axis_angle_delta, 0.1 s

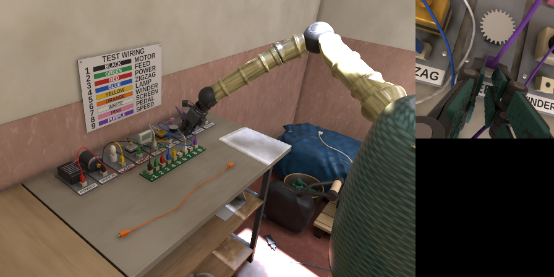R 893 -422 47, 48 -10 -87, -20 -98 0, 12. Base. Camera 239 750 773, 36 -79 -50, -89 -46 7

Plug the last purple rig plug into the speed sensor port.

position: 0.0 0.0 -0.6; rotation: -0.22 -0.88 -0.42 0.1; gripper: 0.0
base: 0.0 0.0 0.0
